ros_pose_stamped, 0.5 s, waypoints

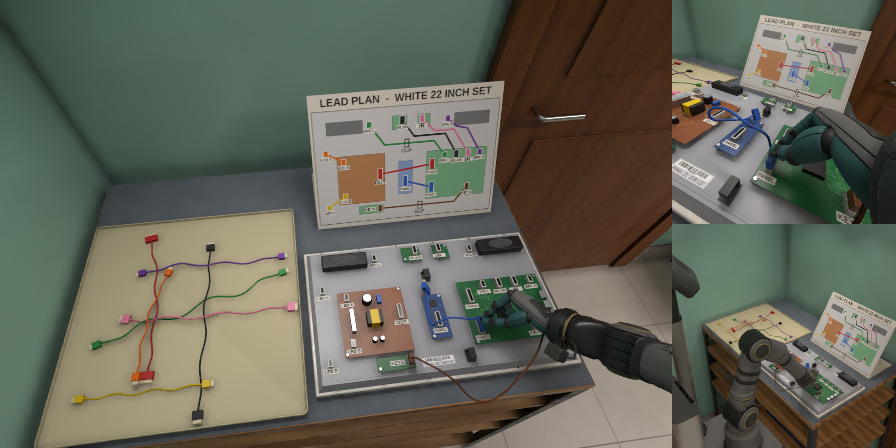R 458 103 911, 6 59 -81, 100 0 8, 0, tips 17 36 105, 15 42 105, 5 38 53. Base. Camera 208 414 1601, 58 -7 -81, -12 -99 0
pose: {position: {x: 0.4585, y: 0.1034, z: 0.9108}, orientation: {x: -0.663, y: -0.681, z: -0.245, w: 0.192}}
gripper: {position: 0.0000}
thumb: {thumb_x: 0.0170, thumb_y: 0.0363, thumb_z: 0.1046}
index: {index_x: 0.0148, index_y: 0.0419, index_z: 0.1052}
middle: {middle_x: 0.0053, middle_y: 0.0377, middle_z: 0.0530}
base: {forward: 0.0000, left: 0.0000, turn_left: 0.000}

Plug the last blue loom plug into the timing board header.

pose: {position: {x: 0.4583, y: 0.1066, z: 0.9135}, orientation: {x: -0.675, y: -0.674, z: -0.209, w: 0.216}}
thumb: {thumb_x: 0.0149, thumb_y: 0.0588, thumb_z: 0.0937}
index: {index_x: 0.0186, index_y: 0.0184, index_z: 0.0920}
middle: {middle_x: 0.0053, middle_y: 0.0370, middle_z: 0.0535}
base: {forward: 0.0001, left: -0.0002, turn_left: 0.000}
